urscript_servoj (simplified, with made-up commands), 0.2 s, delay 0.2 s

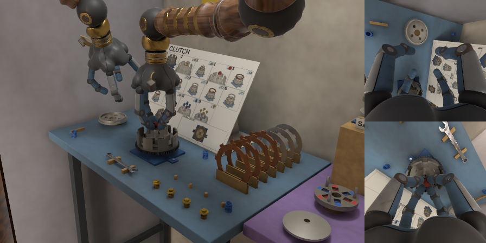R joints -6 60 -82 62 59 -83 -5, 652 211 920, 0 0 -100, 28 96 0, 16, tips 0 -18 177, 20 0 178, -1 18 177, -12 0 174. L joints 56 94 -130 106 44 -44 -65, 723 411 980, 46 11 -88, 69 58 43, 77, tips 0 48 179, 48 0 179, 0 -49 179, -49 0 179. Torso joints 516. Base. Camera -146 -354 1307, 80 48 -36, 52 -86 1
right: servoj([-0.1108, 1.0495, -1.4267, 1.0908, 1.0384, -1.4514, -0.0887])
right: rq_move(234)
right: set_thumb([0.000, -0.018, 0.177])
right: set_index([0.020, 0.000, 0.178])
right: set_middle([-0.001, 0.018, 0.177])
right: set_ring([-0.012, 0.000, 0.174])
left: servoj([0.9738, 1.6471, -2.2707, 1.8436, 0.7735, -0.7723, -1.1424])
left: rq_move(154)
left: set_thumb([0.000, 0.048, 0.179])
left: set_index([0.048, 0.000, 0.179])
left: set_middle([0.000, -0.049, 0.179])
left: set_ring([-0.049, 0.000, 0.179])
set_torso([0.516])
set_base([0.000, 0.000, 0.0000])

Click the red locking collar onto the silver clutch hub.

right: servoj([-0.1215, 1.0409, -1.4254, 1.0656, 1.0338, -1.4365, -0.1000])
right: rq_move(253)
right: set_thumb([0.000, -0.015, 0.176])
right: set_index([0.015, 0.000, 0.176])
right: set_middle([0.001, 0.014, 0.176])
right: set_ring([-0.013, 0.000, 0.176])
left: rq_move(155)
left: set_ring([-0.048, 0.000, 0.179])
set_base([0.000, 0.000, 0.0001])
